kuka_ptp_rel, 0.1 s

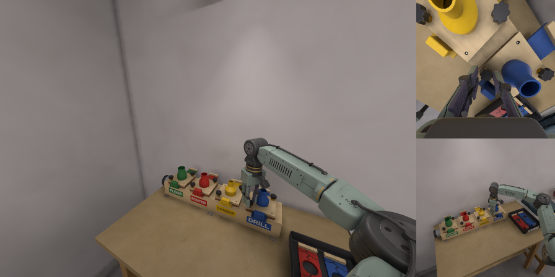R joints 34 107 -83 85 106 -98 9, 772 103 134, 1 0 -100, 70 -71 1, 30. Torso joints 592. Base. Camera 241 42 568, 85 43 -29, 45 -89 0

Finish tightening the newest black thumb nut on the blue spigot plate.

PTP_REL {A1 -0.05, A2 -0.20, A3 -0.10, A4 -0.77, A5 -0.25, A6 -0.19, A7 -0.74}
GRIP(29.8)
